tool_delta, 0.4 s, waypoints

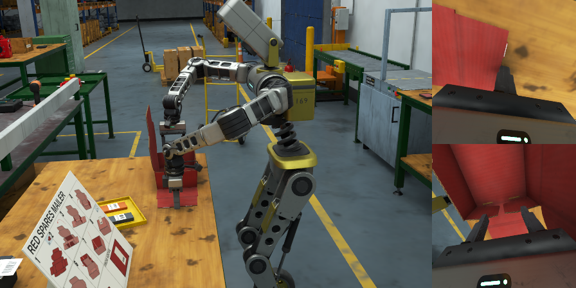R -205 627 1875, -1 100 0, -100 -1 -10, 70. L -163 702 1472, -1 100 0, 9 0 -100, 0. Base. Camera 1514, -1 31 95, 100 3 0

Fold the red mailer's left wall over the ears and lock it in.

R499497515501500500502 L499494493500500501501 B500500500
